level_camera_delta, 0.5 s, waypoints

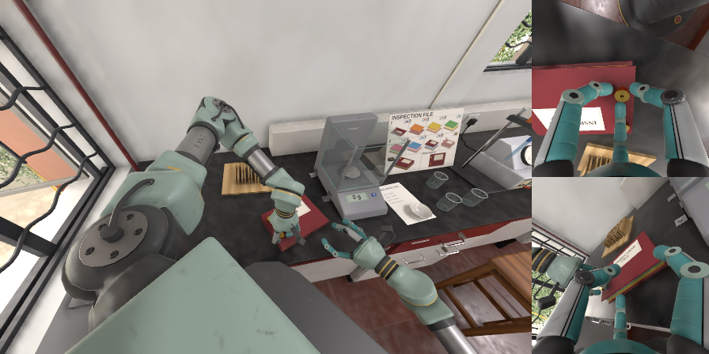R 236 548 300, -57 15 81, 24 97 -1, 69, tips 0 -8 147, 53 28 147, -51 30 147. L 57 605 306, 0 100 0, -54 0 -84, 29, tips 0 24 146, 19 -11 146, -19 -11 146. Base. Head 43 45. Camera 1527, 0 71 70, 100 0 0

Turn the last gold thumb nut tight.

R500500500t500500500i500500500m500500500 L499500499500350499501t500500500i501500500m499500501 B500500500
